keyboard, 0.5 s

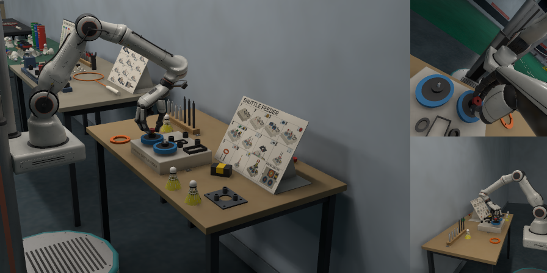R -232 747 2131, 0 100 -1, -91 0 -41, 20, tips 23 46 176, 33 87 178, 9 87 178, -14 60 80, -31 59 73. Base. Camera 875, 0 35 94, 100 0 0

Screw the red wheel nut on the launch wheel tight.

> r1 e38 x15 thumb -1 0 0 index 0 -1 0
